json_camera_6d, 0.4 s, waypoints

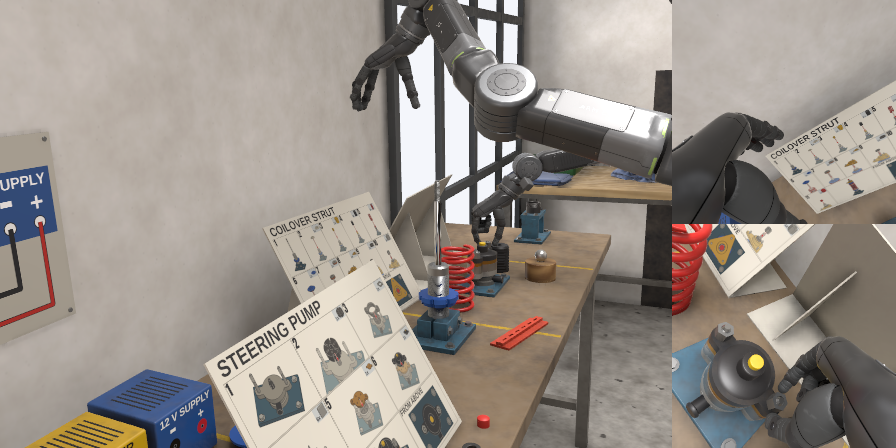R 405 47 1707, 6 97 24, -99 3 12, 13, tips 15 27 124, 15 67 125, 6 43 72, -10 40 65, -22 40 59. L 106 -245 1295, 5 97 23, 88 7 -47, 96, tips 15 12 123, 21 -106 124, 4 -106 125, -13 -107 122, -28 -104 102. Base. Camera 567, -5 -97 -23
{"right": {"position": [0.405, 0.047, 1.707], "rotation": [-0.108, 0.240, -0.965, -0.992, 0.031, 0.119], "gripper": 0.013, "thumb": [0.015, 0.027, 0.124], "index": [0.015, 0.067, 0.125], "middle": [0.006, 0.043, 0.072], "ring": [-0.010, 0.040, 0.065], "little": [-0.022, 0.040, 0.059]}, "left": {"position": [0.106, -0.245, 1.295], "rotation": [0.474, -0.223, 0.852, 0.879, 0.066, -0.472], "gripper": 0.096, "thumb": [0.015, 0.012, 0.123], "index": [0.021, -0.106, 0.124], "middle": [0.004, -0.106, 0.125], "ring": [-0.013, -0.107, 0.122], "little": [-0.028, -0.104, 0.102]}, "base": [0.000, 0.000, 0.000]}

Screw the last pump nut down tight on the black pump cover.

{"right": {"position": [0.404, 0.046, 1.708], "rotation": [0.525, 0.178, -0.833, -0.850, 0.167, -0.500], "gripper": 0.013, "thumb": [0.015, 0.027, 0.124], "index": [0.015, 0.066, 0.125], "middle": [0.006, 0.043, 0.074], "ring": [-0.010, 0.040, 0.065], "little": [-0.021, 0.039, 0.060]}, "left": {"position": [0.106, -0.245, 1.295], "rotation": [0.474, -0.224, 0.852, 0.879, 0.066, -0.472], "gripper": 0.096, "thumb": [0.015, 0.012, 0.123], "index": [0.021, -0.106, 0.124], "middle": [0.004, -0.106, 0.125], "ring": [-0.013, -0.107, 0.122], "little": [-0.028, -0.104, 0.102]}, "base": [0.000, 0.000, 0.000]}
